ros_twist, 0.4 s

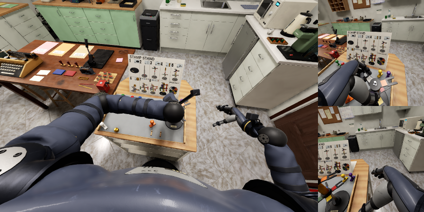R 425 -262 211, 21 63 -74, 95 -31 0, 96, tips 15 -12 123, 21 106 124, 4 106 125, -13 107 122, -28 104 102. L 452 -43 239, 30 -41 -86, -80 -60 1, 36, tips 15 -11 124, 15 -82 125, 6 -44 74, -10 -40 64, -22 -40 58. Base. Head 8 57. Camera 119 9 717, 54 8 -84, 14 -99 0

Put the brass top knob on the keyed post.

right_twist: {linear: {x: 0.000, y: 0.000, z: 0.000}, angular: {x: 0.00, y: 0.00, z: 0.00}}
right_gripper: {position: 0.096}
right_thumb: {thumb_x: 0.000, thumb_y: 0.000, thumb_z: 0.000}
right_index: {index_x: 0.000, index_y: 0.000, index_z: 0.000}
right_middle: {middle_x: 0.000, middle_y: 0.000, middle_z: 0.000}
right_ring: {ring_x: 0.000, ring_y: 0.000, ring_z: 0.000}
right_little: {little_x: 0.000, little_y: 0.000, little_z: 0.000}
left_twist: {linear: {x: -0.026, y: 0.032, z: 0.072}, angular: {x: 0.00, y: 0.00, z: 0.00}}
left_gripper: {position: 0.036}
left_thumb: {thumb_x: 0.000, thumb_y: 0.000, thumb_z: 0.000}
left_index: {index_x: 0.000, index_y: 0.000, index_z: 0.000}
left_middle: {middle_x: 0.000, middle_y: 0.000, middle_z: 0.000}
left_ring: {ring_x: 0.000, ring_y: -0.003, ring_z: 0.004}
left_little: {little_x: 0.000, little_y: 0.000, little_z: 0.000}
cmd_vel: {linear: {x: 0.000, y: 0.000}, angular: {z: 0.000}}
head: {pan: 0.00, tilt: 0.00}
